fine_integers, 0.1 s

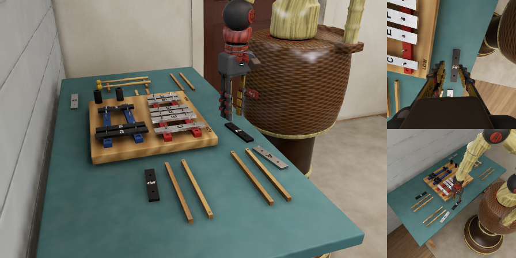R 387 130 73, 0 -1 -100, -100 -3 0, 36. Base. Camera 968 864 488, -46 -76 -46, -85 52 -1
38693,13043,7317,22538,-21810,95,3644,0,0,0

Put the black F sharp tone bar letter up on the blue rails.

37423,14200,6257,21298,-23087,-69,3647,-9,-14,-1
